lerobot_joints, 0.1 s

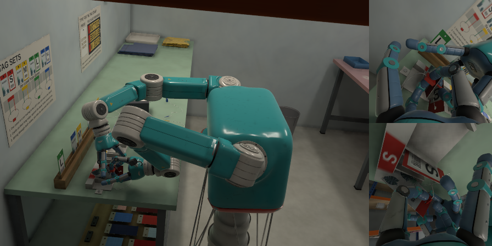R joints 95 17 -75 60 -62 85 67, 457 54 66, -37 26 -89, -91 7 40, 14, tips 0 -13 111, 97 0 108, 0 14 111, -93 0 111. L joints 111 19 -122 126 -158 107 147, 471 80 72, 98 1 -20, 20 -4 98, 0, tips 0 7 109, 76 0 122, 0 -7 110, -75 0 122. Torso joints 314. Base. Camera 224 1045 788, 0 -89 -46, -100 -4 8
{"right_j1.pos": 95.1, "right_j2.pos": 17.5, "right_j3.pos": -75.3, "right_j4.pos": 60.0, "right_j5.pos": -61.8, "right_j6.pos": 85.2, "right_j7.pos": 66.5, "right_grip.pos": 11, "right_thumb_x.pos": 0.0, "right_thumb_y.pos": -13.2, "right_thumb_z.pos": 111.0, "right_index_x.pos": 96.5, "right_index_y.pos": 0.0, "right_index_z.pos": 108.3, "right_middle_x.pos": 0.0, "right_middle_y.pos": 13.7, "right_middle_z.pos": 111.1, "right_ring_x.pos": -92.9, "right_ring_y.pos": 0.0, "right_ring_z.pos": 111.5, "left_j1.pos": 111.2, "left_j2.pos": 19.2, "left_j3.pos": -122.0, "left_j4.pos": 126.4, "left_j5.pos": -157.6, "left_j6.pos": 107.0, "left_j7.pos": 147.0, "left_grip.pos": 0, "left_thumb_x.pos": 0.0, "left_thumb_y.pos": 6.6, "left_thumb_z.pos": 109.3, "left_index_x.pos": 75.8, "left_index_y.pos": 0.0, "left_index_z.pos": 121.6, "left_middle_x.pos": 0.0, "left_middle_y.pos": -7.2, "left_middle_z.pos": 109.6, "left_ring_x.pos": -74.8, "left_ring_y.pos": 0.0, "left_ring_z.pos": 121.6, "t1.pos": 313.5, "forward.pos": 0.0, "left.pos": 0.0, "turn_left.pos": 0.0}

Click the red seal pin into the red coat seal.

{"right_j1.pos": 95.1, "right_j2.pos": 17.5, "right_j3.pos": -75.3, "right_j4.pos": 60.0, "right_j5.pos": -61.9, "right_j6.pos": 85.2, "right_j7.pos": 66.5, "right_grip.pos": 7, "right_thumb_x.pos": 0.0, "right_thumb_y.pos": -9.2, "right_thumb_z.pos": 111.0, "right_index_x.pos": 96.6, "right_index_y.pos": 0.0, "right_index_z.pos": 108.5, "right_middle_x.pos": 0.0, "right_middle_y.pos": 9.7, "right_middle_z.pos": 111.1, "right_ring_x.pos": -95.4, "right_ring_y.pos": 0.0, "right_ring_z.pos": 108.9, "left_j1.pos": 111.2, "left_j2.pos": 19.2, "left_j3.pos": -122.0, "left_j4.pos": 126.4, "left_j5.pos": -157.6, "left_j6.pos": 107.0, "left_j7.pos": 147.0, "left_grip.pos": 0, "left_thumb_x.pos": 0.0, "left_thumb_y.pos": -7.3, "left_thumb_z.pos": 96.1, "left_index_x.pos": 75.4, "left_index_y.pos": 0.0, "left_index_z.pos": 121.8, "left_middle_x.pos": 0.0, "left_middle_y.pos": 14.9, "left_middle_z.pos": 88.1, "left_ring_x.pos": -74.9, "left_ring_y.pos": 0.0, "left_ring_z.pos": 121.5, "t1.pos": 313.5, "forward.pos": -0.1, "left.pos": 0.0, "turn_left.pos": 0.0}
